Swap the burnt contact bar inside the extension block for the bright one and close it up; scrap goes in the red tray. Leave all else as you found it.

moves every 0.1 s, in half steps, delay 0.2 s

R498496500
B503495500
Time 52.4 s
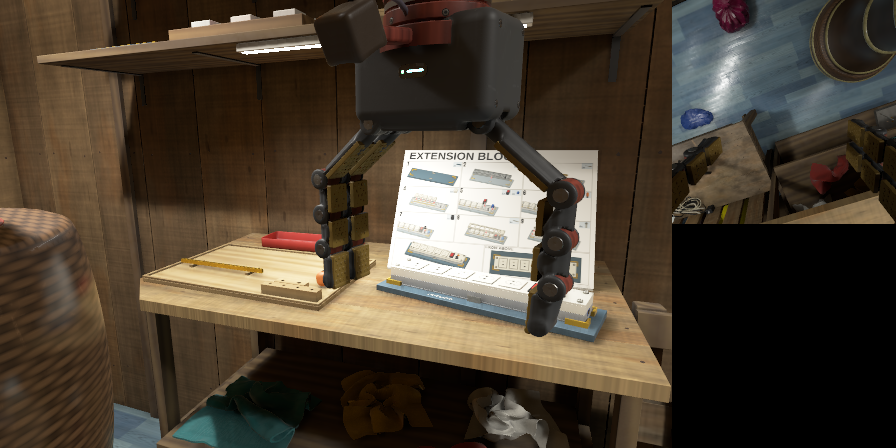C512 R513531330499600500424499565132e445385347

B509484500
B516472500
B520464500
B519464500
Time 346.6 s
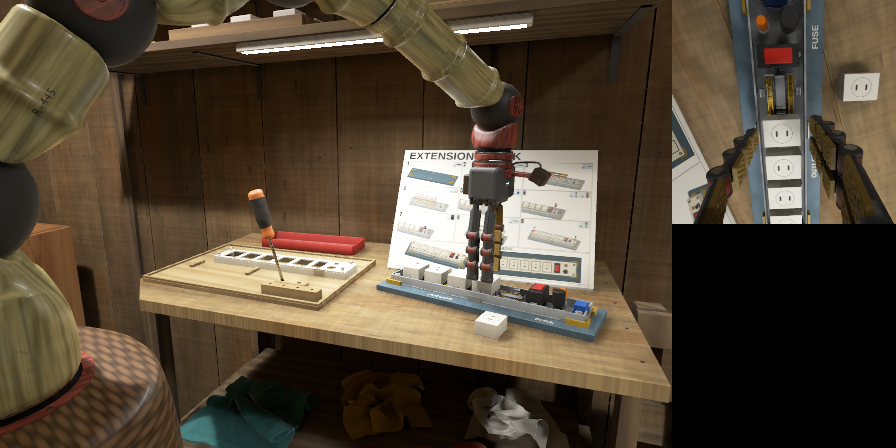C512 R565563451499600499438499422060e484449401

R478498415
R476508415
R479518428498502500500
R484526441
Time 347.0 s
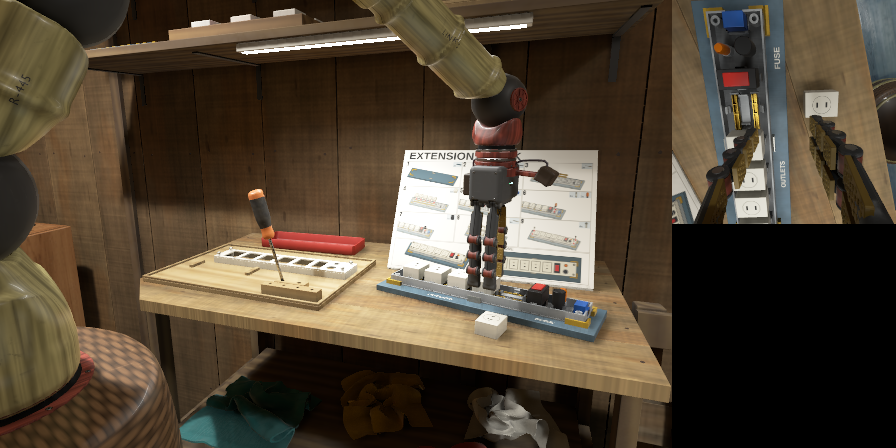C512 R561563437500600501438501422060e480443394

R486528454
R490516473500500500500
R494502490
hold
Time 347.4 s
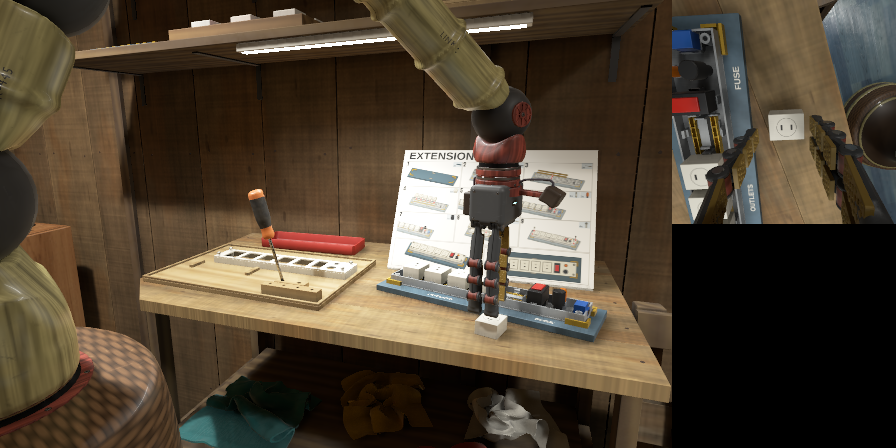C512 R558569425500600501437500422060e479440388

hold
hold
hold
R500522500498500500497
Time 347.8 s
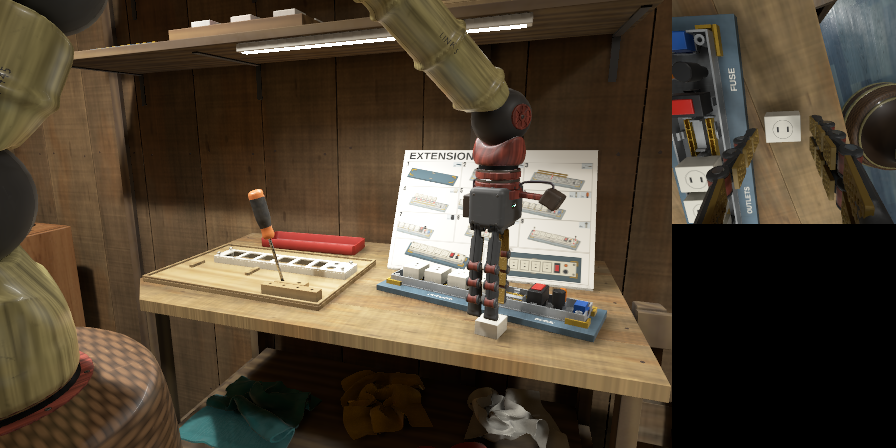C512 R558569425500600500437500422060e479440388

R500542502498500500460
R498534502500500500460
R498508500500500498460
hold
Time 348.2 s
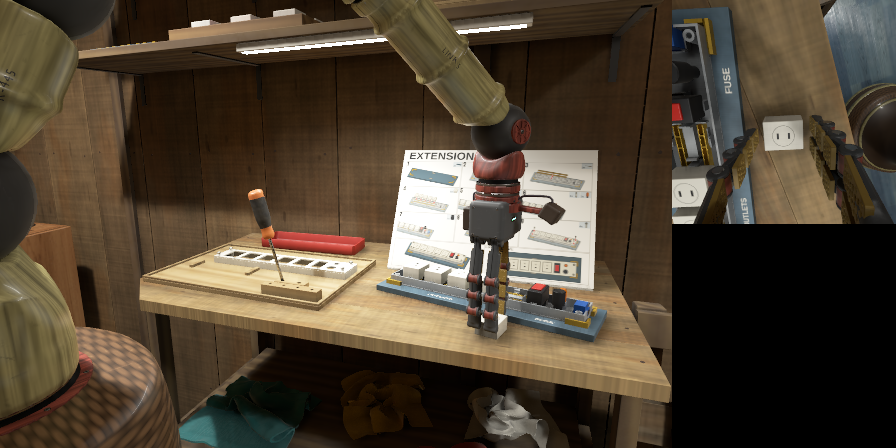C512 R559576425500600500437499422060e481444389

R496494499500500500460
R498496500500500500460
R500498500500500500490
R498498500500500500490
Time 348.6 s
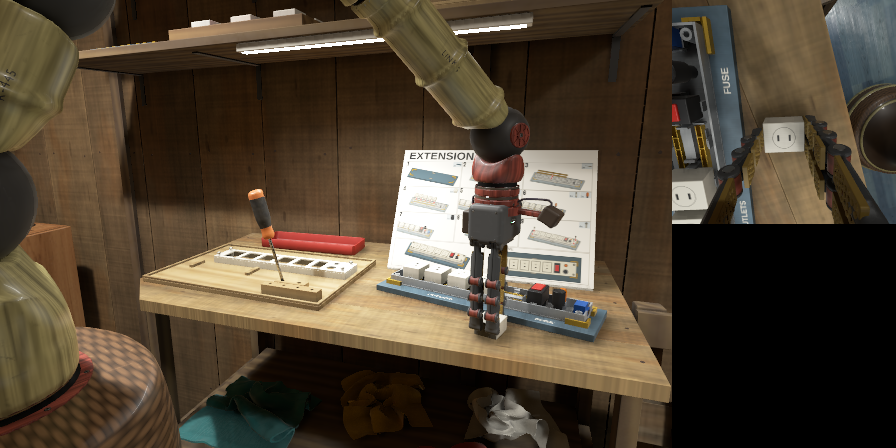C512 R558575425500600500437500422045e481443389

R496498499500500500490
hold
hold
hold
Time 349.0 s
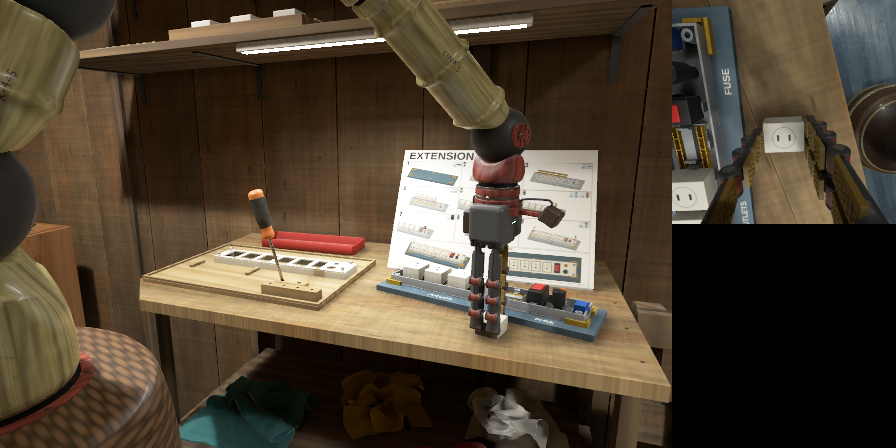C512 R558575425500600500437500422045e481443389

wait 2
R498472502
R501446504
R513430517
R520436529
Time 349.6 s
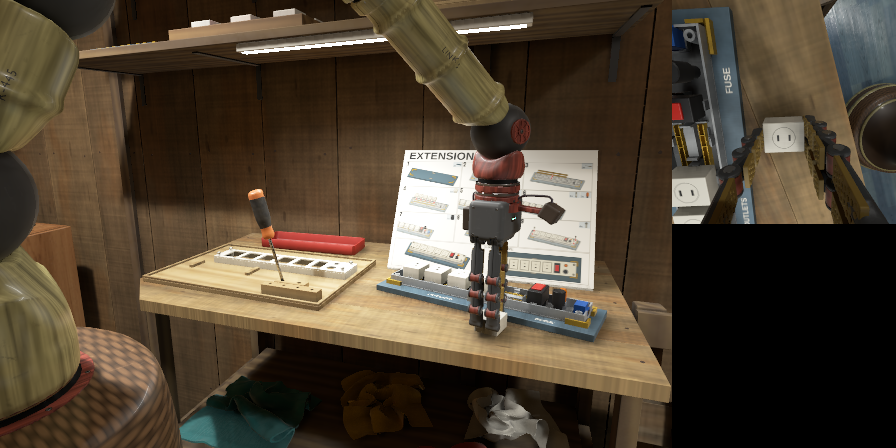C512 R559572425500600500437500422045e481443389

R530452539
R537468545
R543484557
R547492564
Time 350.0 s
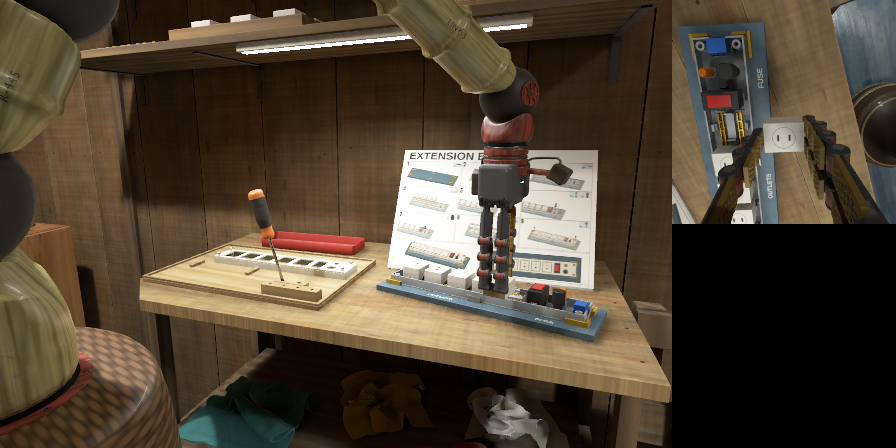C512 R565560433500600499437499422045e481442392

R541502554
R529510537
R512520519
R501524506
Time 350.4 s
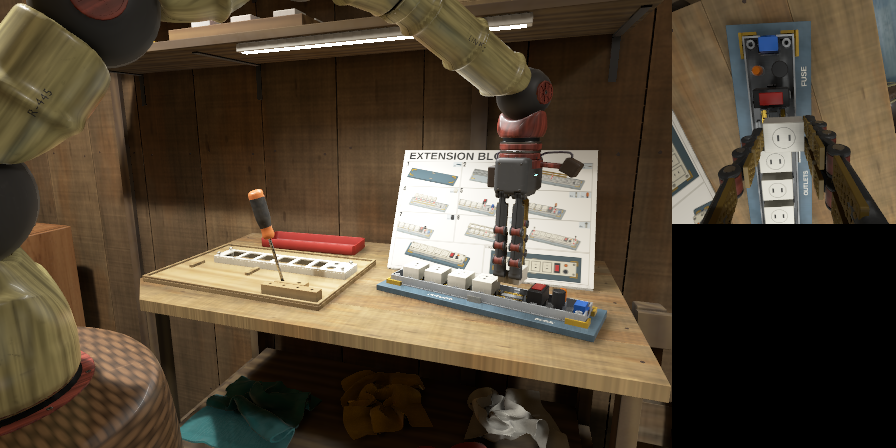C512 R575562445499600499437499422045e488452399

R496518499
hold
hold
hold
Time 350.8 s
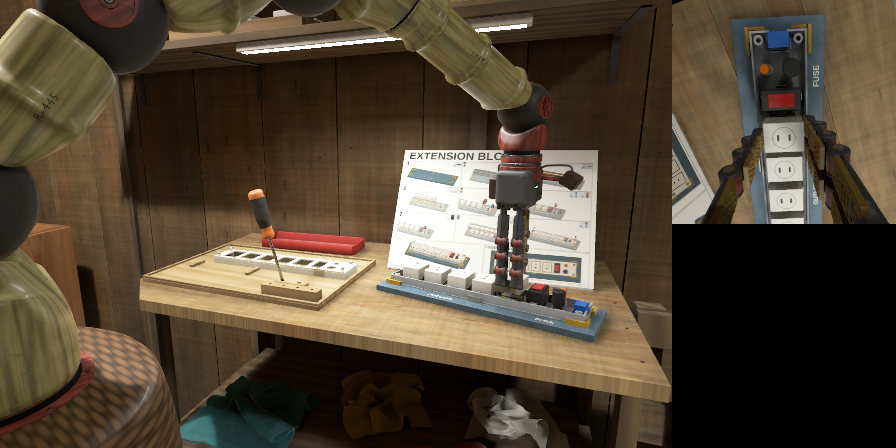C512 R575566446500600500437500422045e490454399

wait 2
R498502502500498502500
R497506503502498502500
R498510502
R498508500
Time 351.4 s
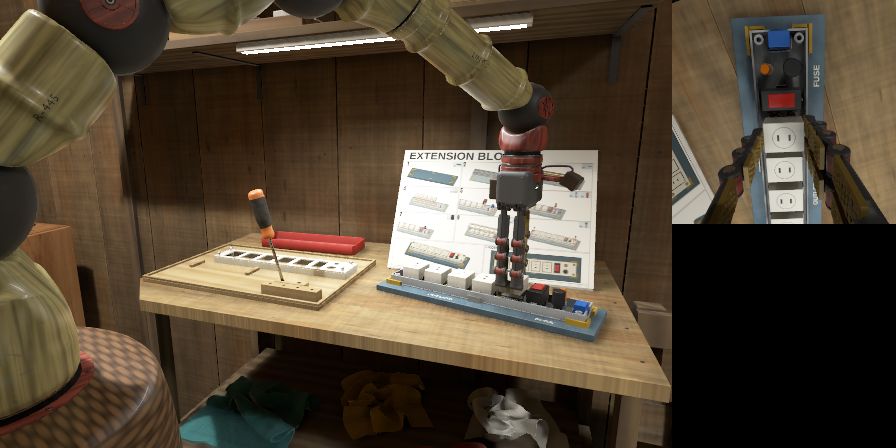C512 R575567446499600500438499422045e490455400

R496510499500500500500
R496514499
R498518500
R498520500
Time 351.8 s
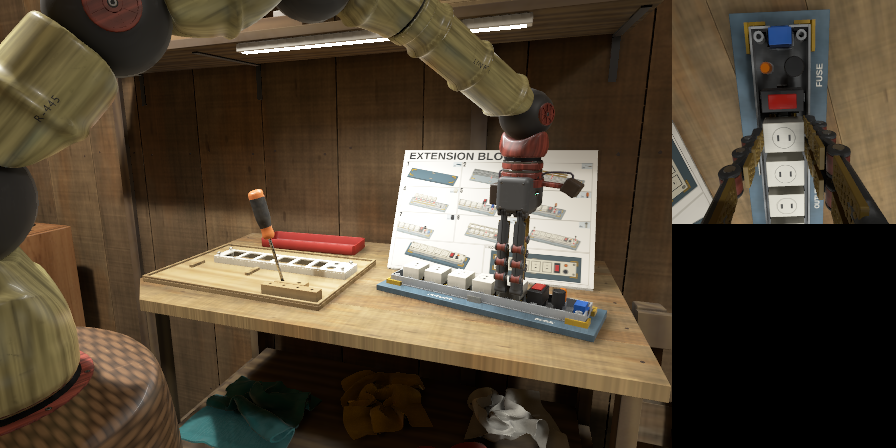C512 R575569446499600500438499422045e491456400

R498522500
hold
hold
R498510500
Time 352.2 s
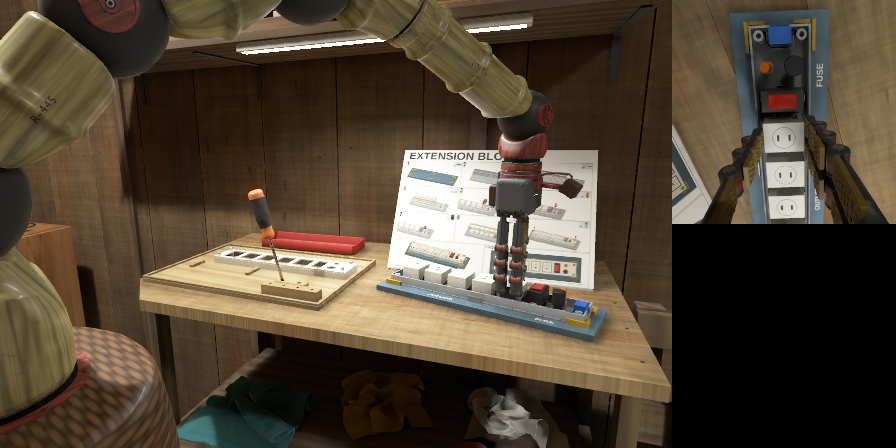C512 R575569446499600500438500422045e491457400

R498500500500500502515
R498498500
hold
hold
hold
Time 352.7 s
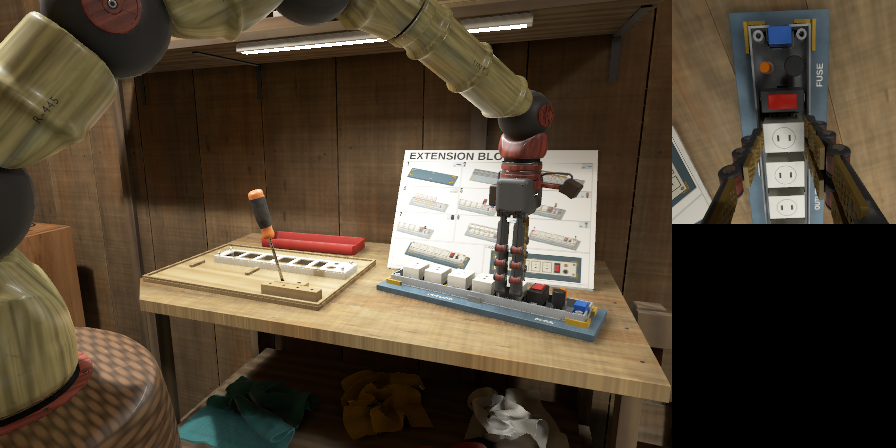C512 R575569446499600500438499422045e491457400

R495492497
hold
hold
hold
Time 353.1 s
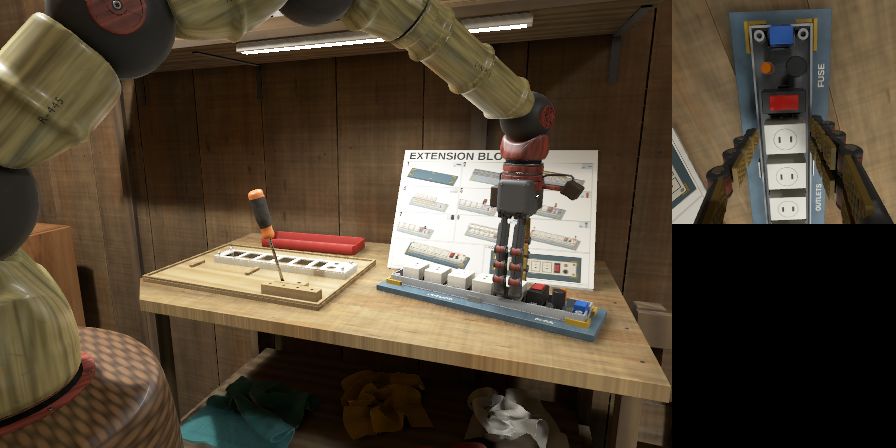C512 R575569446498600500438499422060e491456400

hold
hold
hold
R496494501
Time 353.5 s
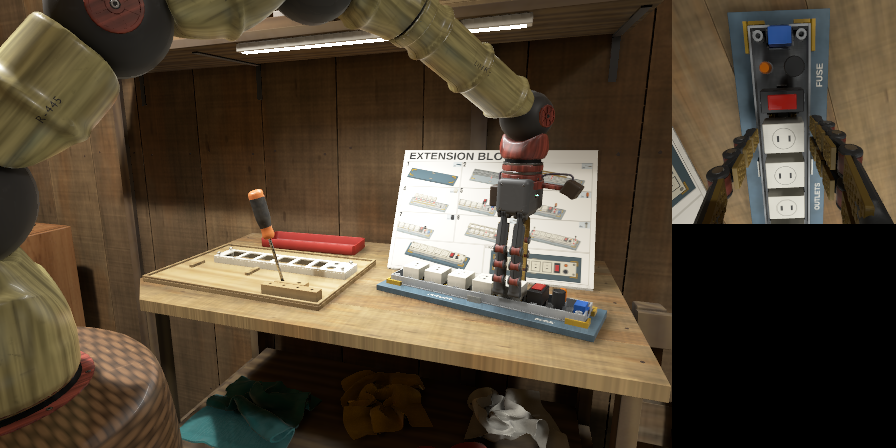C512 R575569446498600500438499422060e491456400

hold
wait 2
R494476501
R487458503500500500520
R470460516500498498500
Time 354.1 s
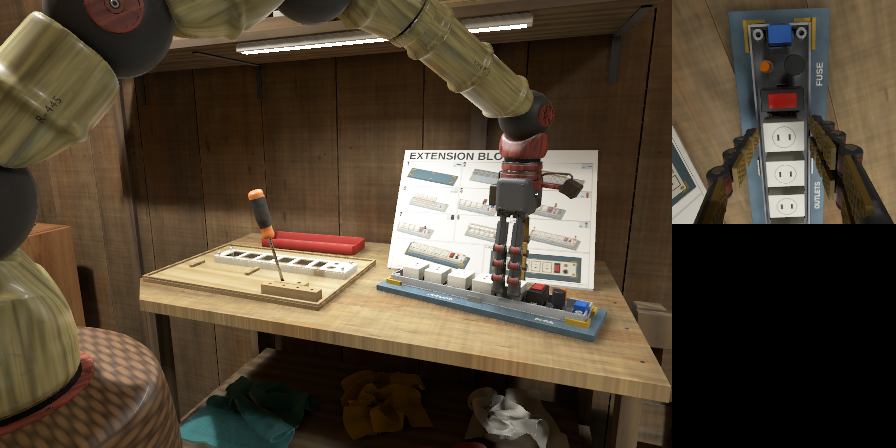C512 R575569446498600500438499422060e490455400

R446480529500496500500
R423492544500496500500
R406496555500496500500
R397496557500494500500
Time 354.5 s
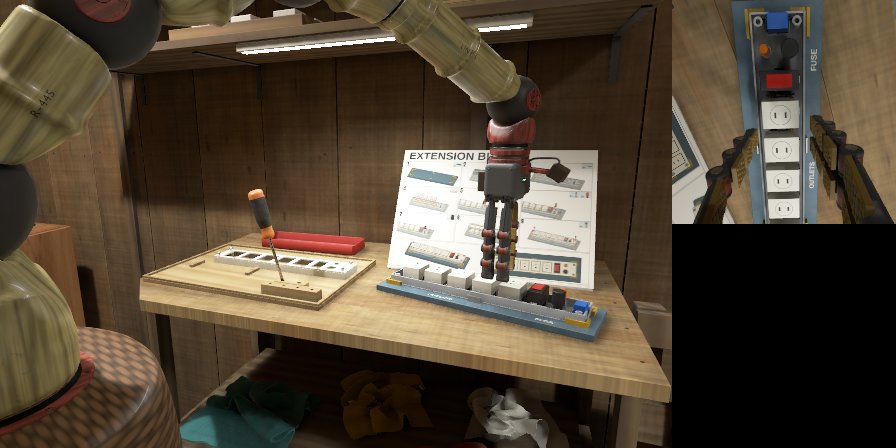C512 R569563450499600500439499421063e486450401

R397496557500494500500
R399496558500494500500
R399498558500494502500
R397498557502494502500
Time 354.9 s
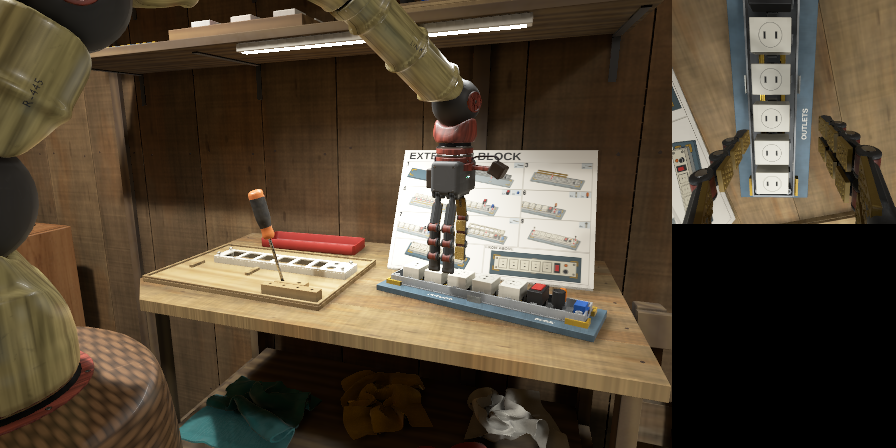C512 R545562463500600500443500418080e471442406

R399496558502494502500
R399494558500494500500
R400496556500494500500
R400498556502494502500
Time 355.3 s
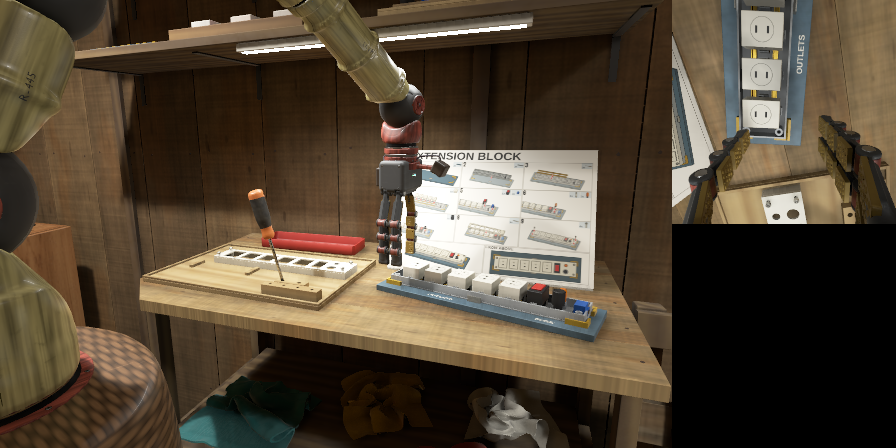C512 R524562476500600500446500416080e460438411

R402498556502492502500
R400502556
R400506556502494502500
R402508556502494500500
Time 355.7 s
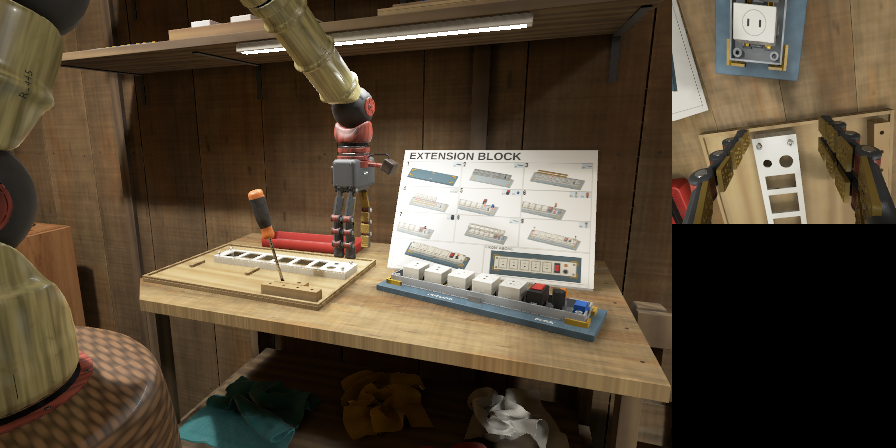C512 R502563489500600499450500413080e450436416

R402512554502494500500
R404514555500494502500
R409512552500494502500
R423510543502494500500
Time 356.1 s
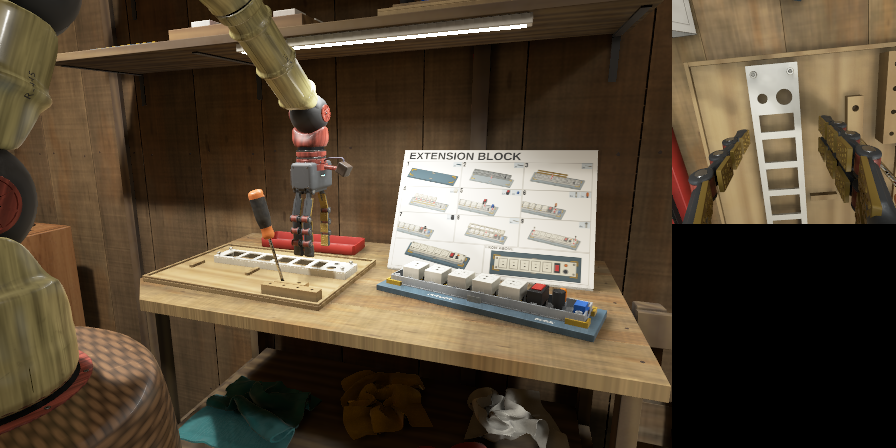C512 R480566501501600500454500411080e441438423

R442506530
R470500514
R493498503
hold
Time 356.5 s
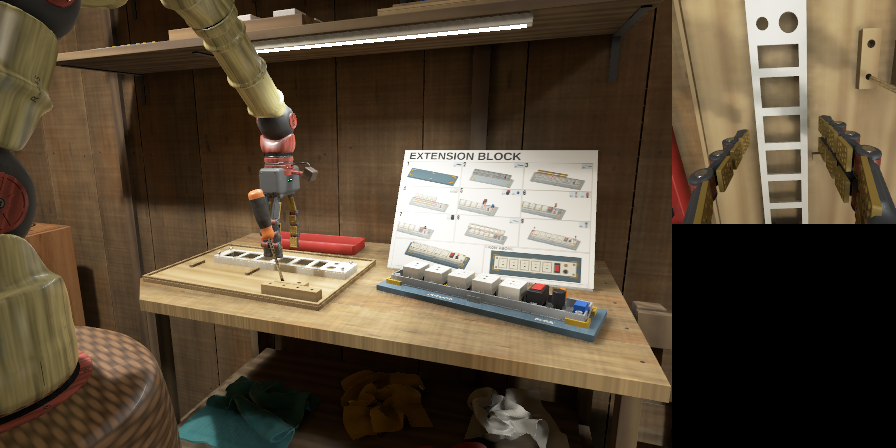C512 R465568510501600499457500410080e435440427

hold
hold
hold
hold
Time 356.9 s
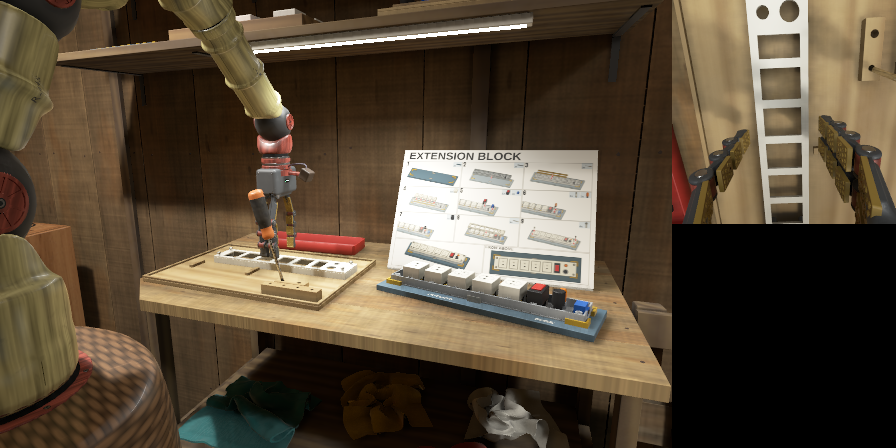C512 R465568510500600500457500410080e436440427

R503496497
hold
R501496496
hold
hold
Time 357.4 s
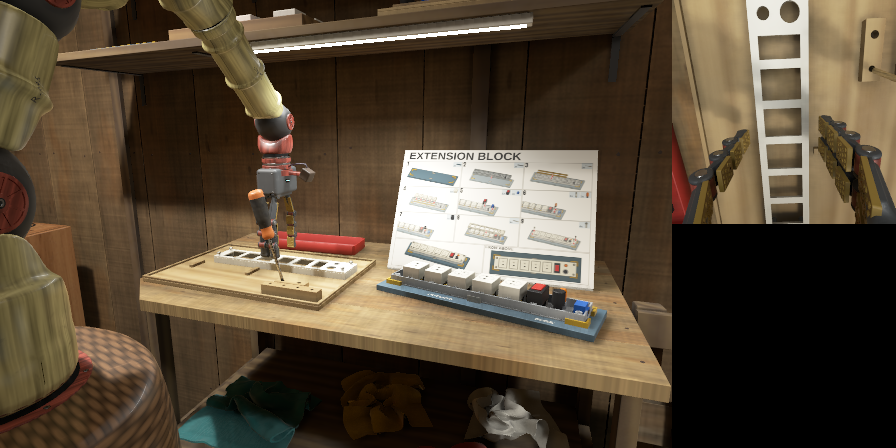C512 R465568510500600500457500410080e436440427

R502522498
R504544499500500500460
R503538497500500500460
R500508498502500500460
Re502514502
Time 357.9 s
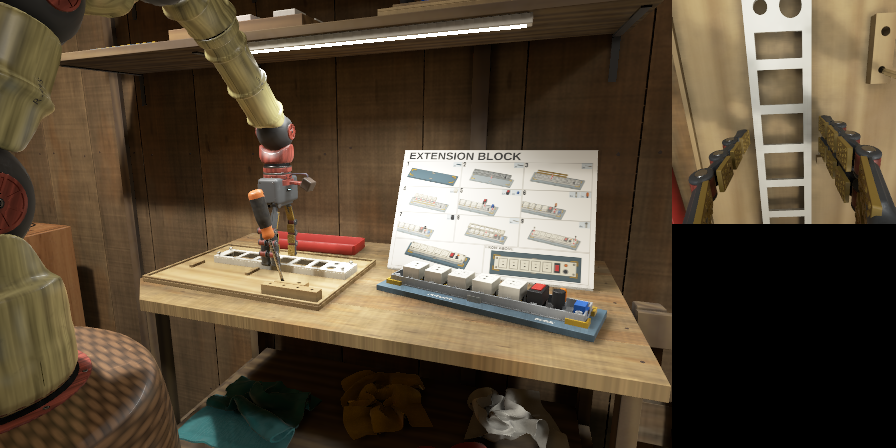C512 R466575510500600499457500410080e437443430

hold
R500498498500500500460
R502498498500500500460
R500498498500500500490
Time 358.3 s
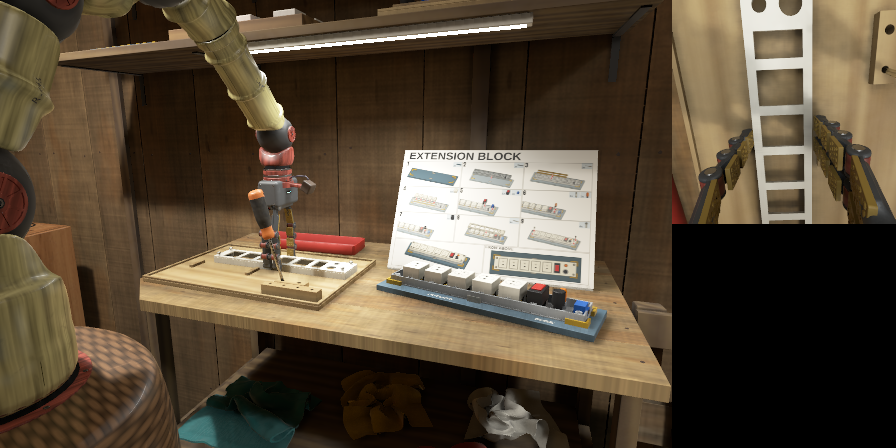C512 R465575510500600500457500410066e437443429

R500498498500500500490
R498498498500500500490
hold
hold
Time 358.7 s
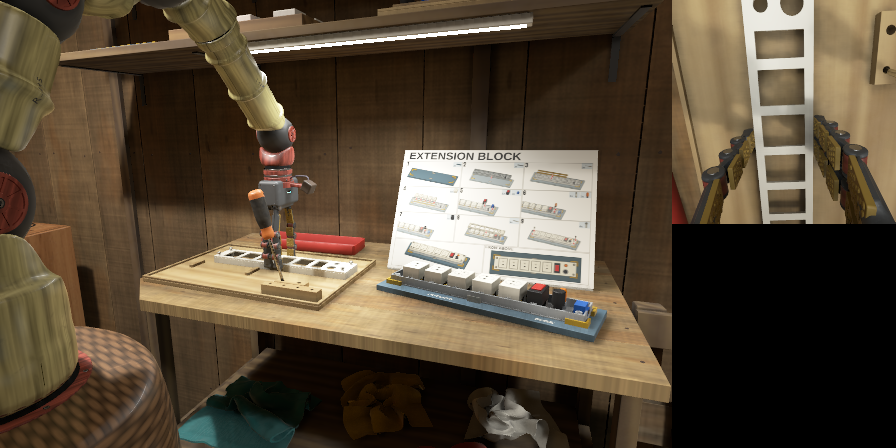C512 R466575510500600500457500410065e437443429

hold
hold
R501498496
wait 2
R503472497
R508446493
R526442483500502500500
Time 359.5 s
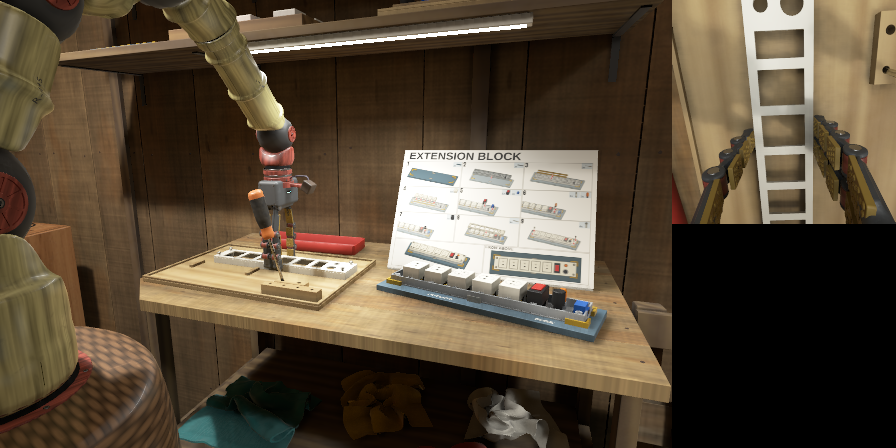C512 R466573510500600500457500410065e437443429

R548458468500504500500
R571466458500504502500
R586464451500506500500
R592466446500506500500
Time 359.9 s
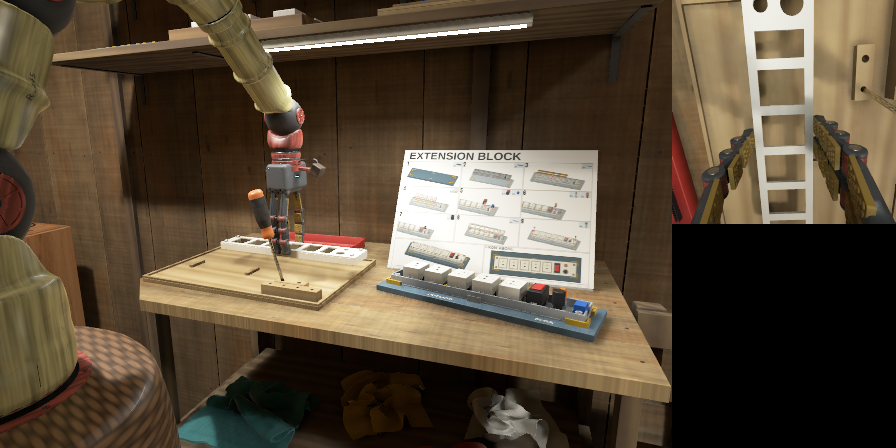C512 R473565506500600500455500410065e438439424

R590466446500506500500
R590472444498506498500
R592484444498506498500
R594492445498506500500
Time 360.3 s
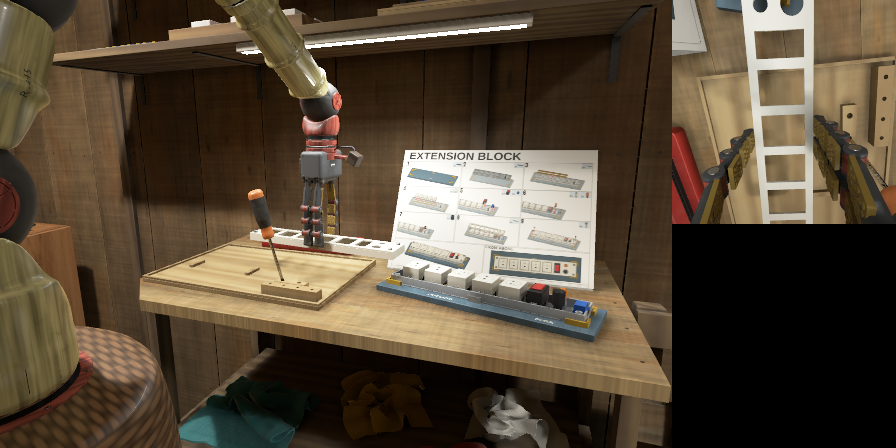C512 R495558494499600501451500413065e447435416

R594496445500508500500
R594496443500508498500
R594496443500506498500
R594496443498506498500
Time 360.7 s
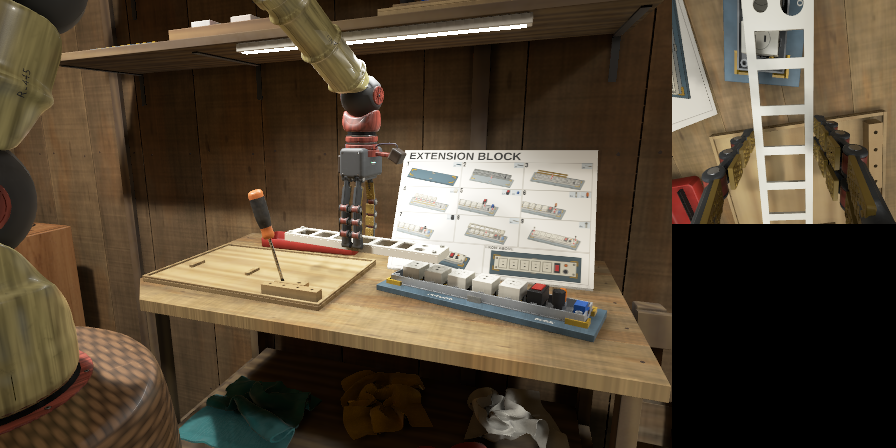C512 R513557484499600500447500415065e454436412

R594496445498506500500
R594498445500506500500
R592500444500506498500
R592500444500506498500
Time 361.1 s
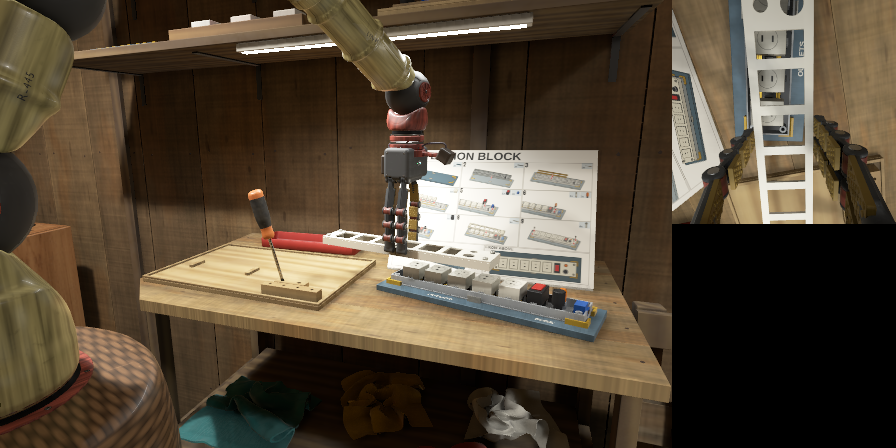C512 R536557470498600500443499418065e467440407

R592498444500506498500
R587502447500506498500
R578504454498506498500
R552514468
